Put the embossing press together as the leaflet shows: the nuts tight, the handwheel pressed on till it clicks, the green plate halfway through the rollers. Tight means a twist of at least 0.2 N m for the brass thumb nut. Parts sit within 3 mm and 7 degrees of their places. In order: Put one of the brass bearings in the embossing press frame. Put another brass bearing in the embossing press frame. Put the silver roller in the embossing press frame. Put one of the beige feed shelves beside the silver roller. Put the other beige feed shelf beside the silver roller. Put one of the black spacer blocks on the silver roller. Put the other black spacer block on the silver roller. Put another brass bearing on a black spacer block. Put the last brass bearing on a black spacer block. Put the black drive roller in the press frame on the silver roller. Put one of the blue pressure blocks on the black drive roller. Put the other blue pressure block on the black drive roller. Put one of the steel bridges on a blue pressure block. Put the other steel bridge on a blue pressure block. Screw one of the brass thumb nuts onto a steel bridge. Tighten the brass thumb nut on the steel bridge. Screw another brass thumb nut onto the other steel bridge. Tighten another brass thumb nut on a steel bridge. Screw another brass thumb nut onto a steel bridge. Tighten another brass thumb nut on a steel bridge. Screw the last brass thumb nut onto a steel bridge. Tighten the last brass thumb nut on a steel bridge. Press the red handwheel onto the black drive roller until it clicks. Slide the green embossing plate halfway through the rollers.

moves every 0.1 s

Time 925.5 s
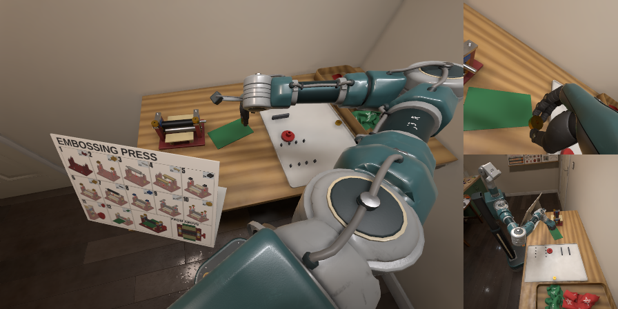C559 R510617355502600500493500600016t515528624i524561626m507559624r490543556l478541551e591554312 E464558

R451492506500458501500
R451492506500459501500
R449491506500459501500
R448491506500458501500
R446491507500458501500
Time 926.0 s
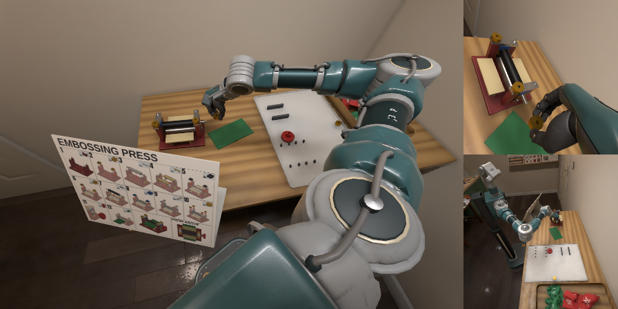C559 R484614359502600500427501568016t515528624i524561626m507559624r490543556l478541551e581555321 E464558

R445491507500459501500
R443490507500459501500e450488528
R441490508500459500500
R439488509501459500500
R437492507500459501500
